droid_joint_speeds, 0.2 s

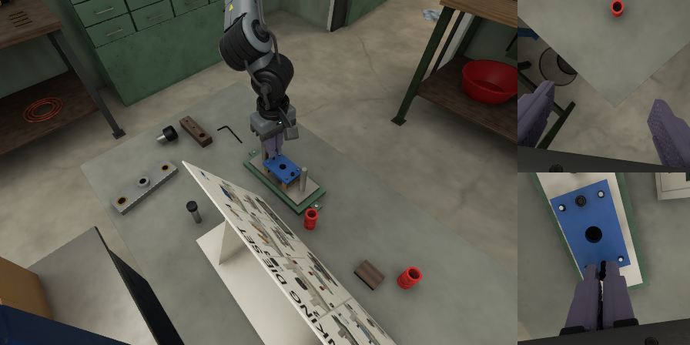R joints -44 47 7 108 -53 -42 -144, 160 -424 93, 0 0 -100, 61 -79 0, 8. L joints 94 11 -115 97 -58 -3 -107, 452 -9 307, 9 -13 -99, -97 20 -11, 94. Torso joints 671. Base. Camera 643 -398 627, -60 -9 -79, -8 100 -5

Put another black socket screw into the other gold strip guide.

[-0.03, 0.02, 0.03, 0.03, -0.02, 0.01, 0.03, 1.00, 0.00, 0.00, 0.00, 0.00, 0.00, 0.00, 0.00, 0.00, 0.001, 0.000, 0.000, 0.00]
